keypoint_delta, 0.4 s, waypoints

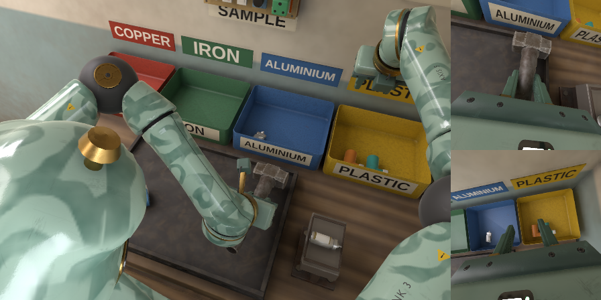R 318 457 569, 16 86 48, 96 -1 -30, 48. L 76 648 401, 34 71 61, 90 -5 -44, 30. Base. Camera 711, 0 76 65, 100 0 0

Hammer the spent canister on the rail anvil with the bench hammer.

R499500500 L483461515515507460573510441
